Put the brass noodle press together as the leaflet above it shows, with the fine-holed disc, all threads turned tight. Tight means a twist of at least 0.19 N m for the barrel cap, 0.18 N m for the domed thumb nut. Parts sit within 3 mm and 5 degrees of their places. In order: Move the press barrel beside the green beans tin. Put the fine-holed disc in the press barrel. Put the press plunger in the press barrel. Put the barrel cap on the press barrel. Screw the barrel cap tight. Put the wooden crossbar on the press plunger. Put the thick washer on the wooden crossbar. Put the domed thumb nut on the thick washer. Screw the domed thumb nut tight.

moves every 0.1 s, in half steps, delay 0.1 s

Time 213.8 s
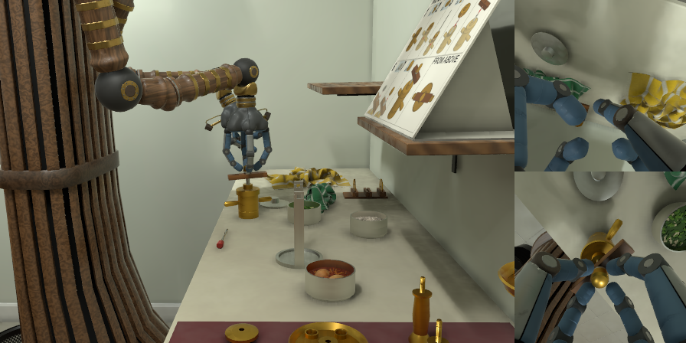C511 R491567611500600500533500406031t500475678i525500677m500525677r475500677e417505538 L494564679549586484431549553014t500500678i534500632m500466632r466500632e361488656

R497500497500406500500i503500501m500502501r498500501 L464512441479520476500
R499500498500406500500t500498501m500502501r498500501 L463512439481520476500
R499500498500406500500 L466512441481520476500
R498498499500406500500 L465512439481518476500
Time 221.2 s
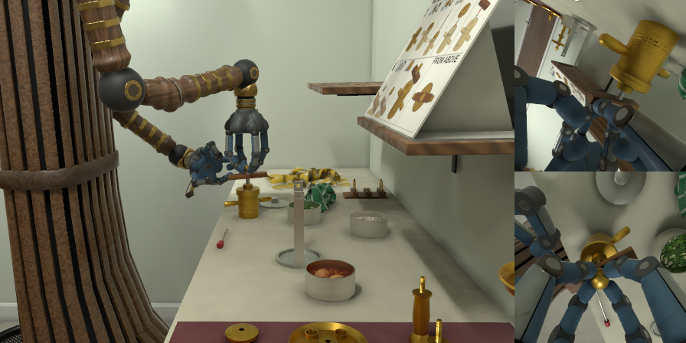C511 R491568611500600500532500405021t500480677i520500677m500520677r479499677e419505536 L476574615565510425517595527014t500500678i534500632m500466632r466500632e363492641

R498504499500564500500
R498506499500564500500
R499504496500558500500
R499504496500534500500
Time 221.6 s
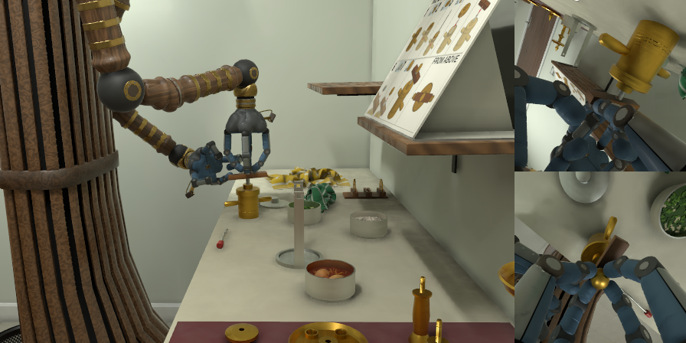C511 R491568611500600500484500401021t500480677i520500677m500520677r480500677e419505536 L476574615565510425517595527014t500500678i534500632m500466632r466500632e363492641

hold
hold
R499500498500504500500t500505497i492499496m499492496r510501495
R498500499500508500500t500502499i498500499m500497499r503500499
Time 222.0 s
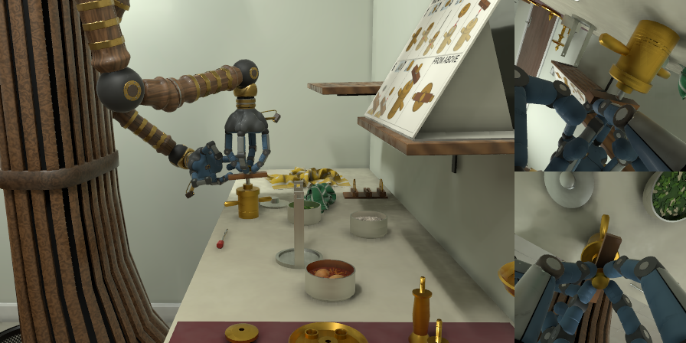C511 R491568611500600500474500404021t500480677i520500677m500520677r479500677e419505536 L476574615565510425517595527014t500500678i534500632m500466632r466500632e363492641

R498500499500500500500t500499500i501500500m500501500r499500500
R499498496500488500500t500499500i501500500r499500500
R499498496500470500500t500498500i502500500m499502500r498500500
R498498499500450500500t500498500i502500500m500502500r498500500
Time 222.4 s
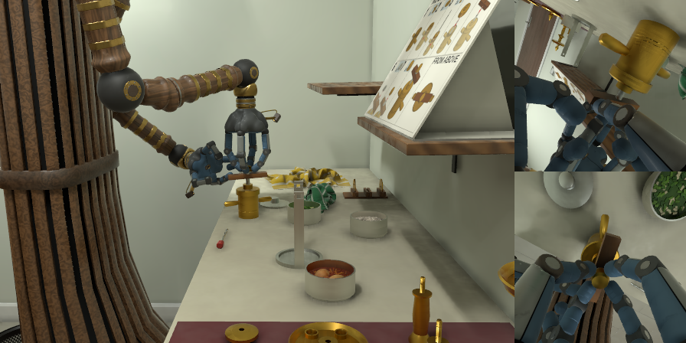C511 R491567611500600500477500403024t500478677i521500678m500522678r477499678e419505536 L476574615565510425517595527014t500500678i534500632m500466632r466500632e363492641

R498498499499428498500t500497500i503500500m500503500r498500500
R498500499500412500500t500498500i502500500
R498500499500406500500t500498500i503500500m500502500r498500500
R499498498500406500500t500498501i503500501m500503501r497501501
